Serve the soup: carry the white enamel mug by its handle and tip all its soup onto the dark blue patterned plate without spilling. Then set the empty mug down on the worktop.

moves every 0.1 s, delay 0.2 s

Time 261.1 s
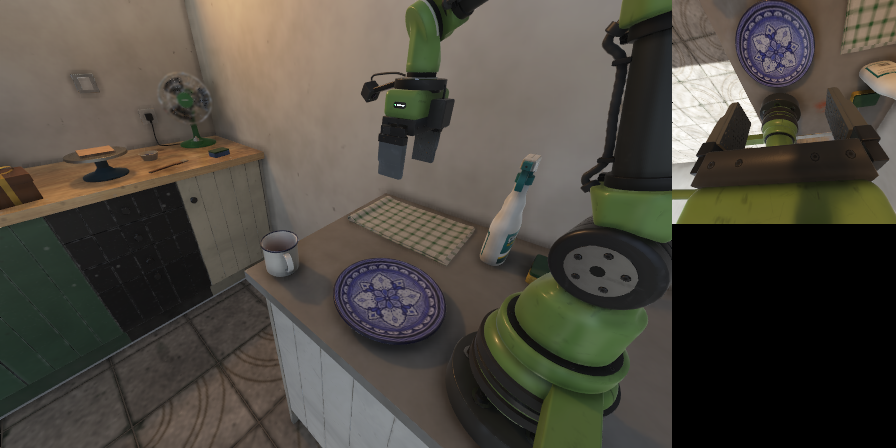C532 R528536351500600500568500573094

hold
R497501500
R492503499501502501500
R481508499503503502500
R470514498505505504500
R458521497506507505500
R449528497507509506500
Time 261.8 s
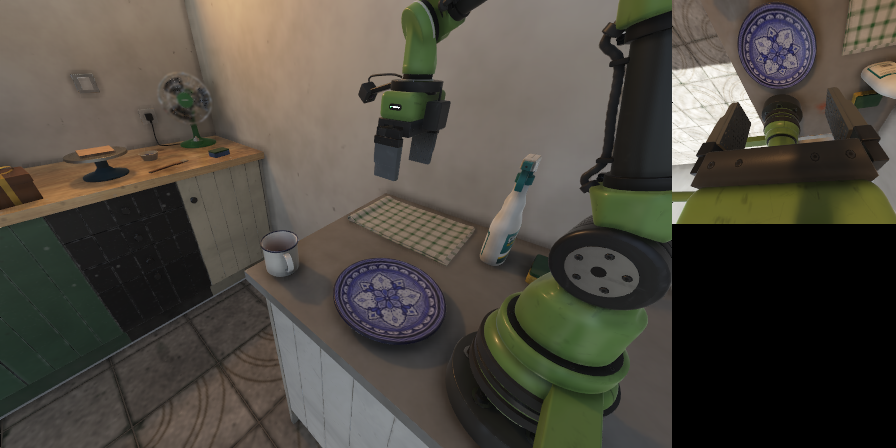C532 R526537351499600501570500572094

R444533497508509506500
R442538497508509507500
R443541498508509507500
R445544498507509507500
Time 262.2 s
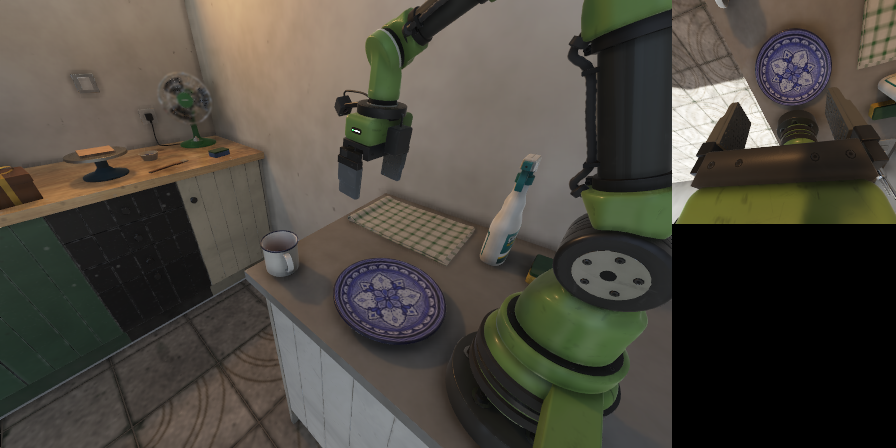C532 R509547350494599510576498565094

R448546500507509507500
R450549501507509507500
R454551503507508507500
R458553505507508506500
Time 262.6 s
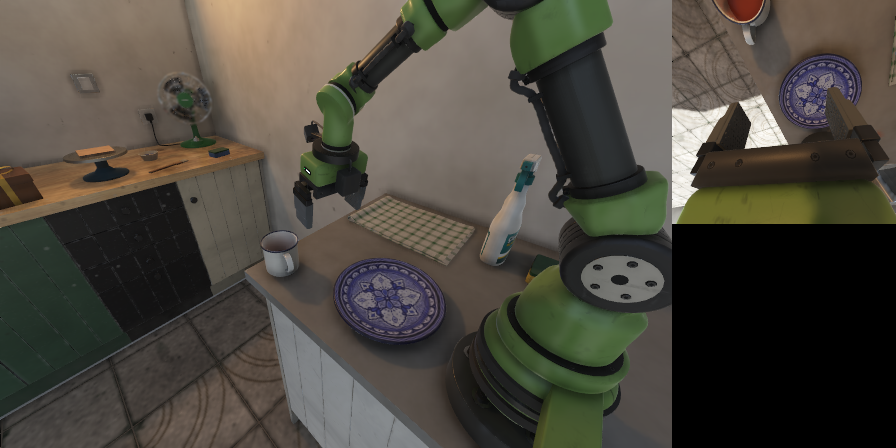C532 R494559350490598518582498557094

R465551507506507506500
R474546508505505505500
R483535507503503504500
R490523505502502502500
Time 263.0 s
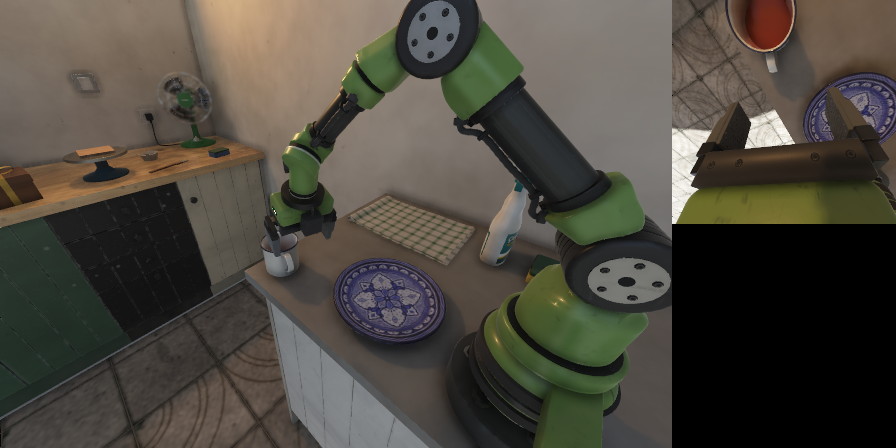C532 R479577352486595527587499549094

R495513503
R498506502
hold
hold
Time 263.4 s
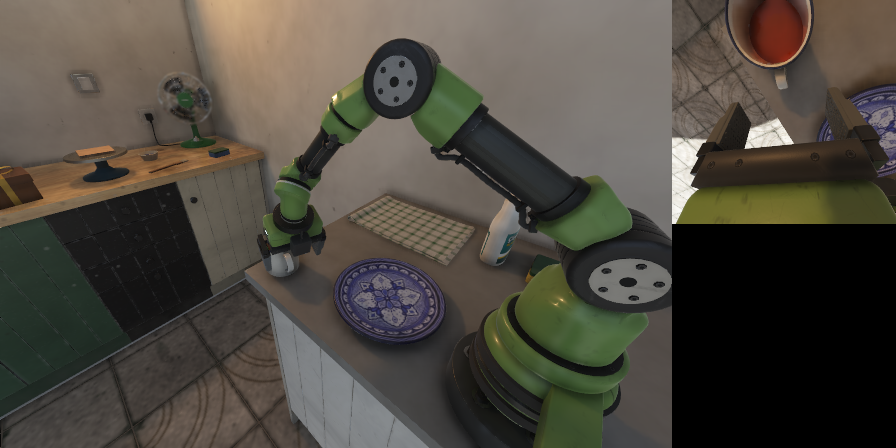C532 R476584353484594530588500547094

hold
R499503501
R498507503500500500497
R497514505
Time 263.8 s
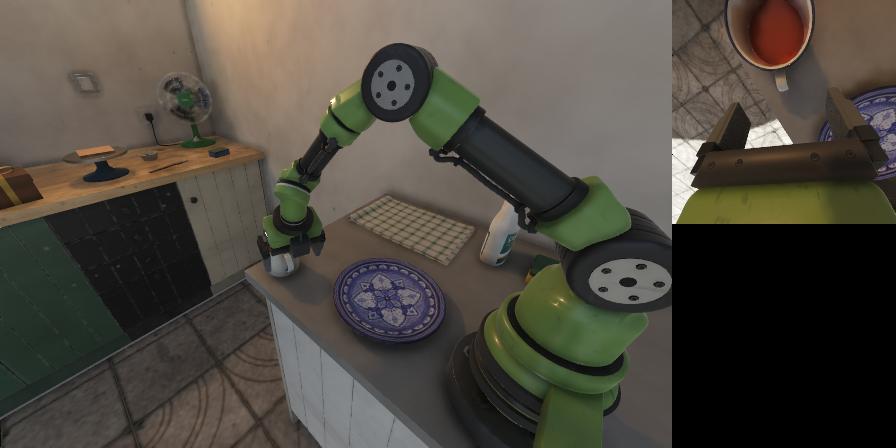C532 R475585353484594530588500547094

R496520507500499500480
R495525508
R495527508500499500481
R496526507
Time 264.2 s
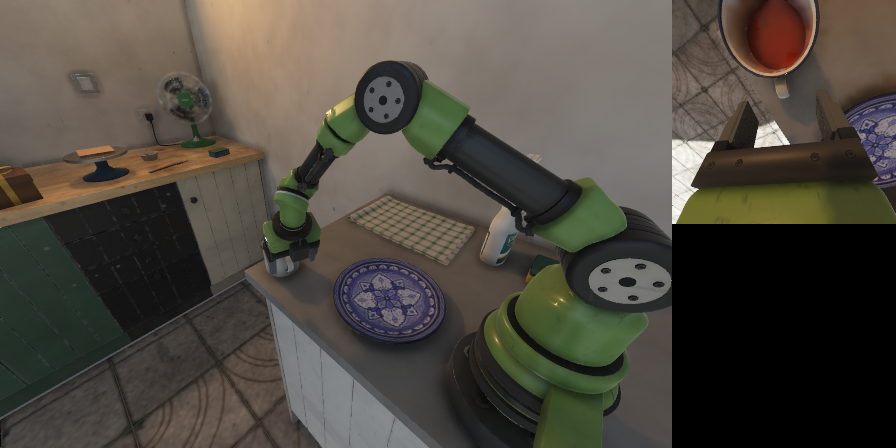C532 R475589355484594530588500547073

R496522506500500501497
R497516505
R498510503
R499505502500500500500
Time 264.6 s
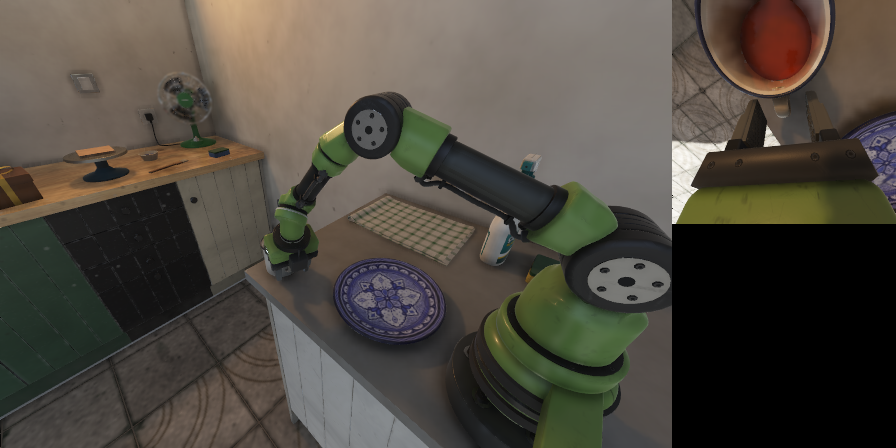C532 R473597357484594530588500548050

hold
hold
R500500500500500500460
R500500500500500500460
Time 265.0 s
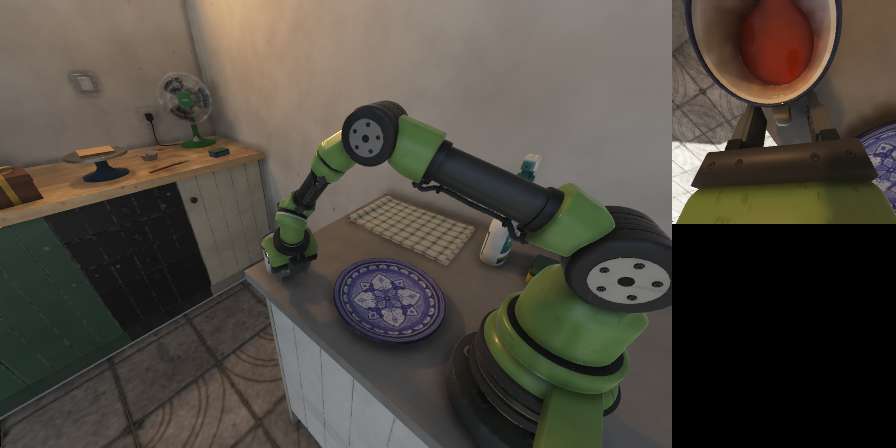C532 R473599358484594530588500548050

R500500500500500500460
R500500500500500500478
hold
hold
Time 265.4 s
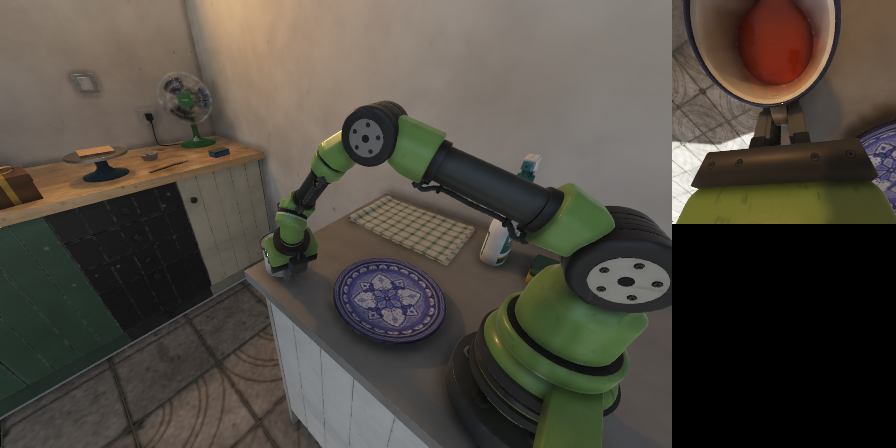C532 R473599358484594530588500547013

hold
hold
R500497500
R501492499
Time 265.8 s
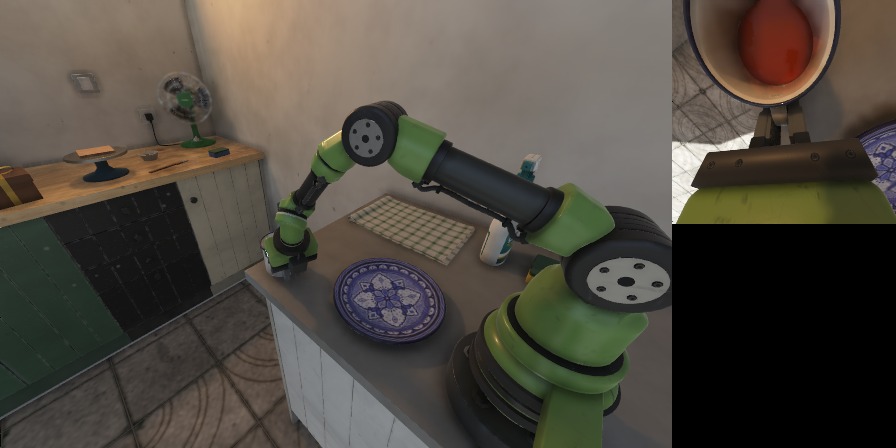C532 R473599358484594530588500547013

R502480497500502500500
R505470492501505500500
R512468482501511500500
R519472472501517500500
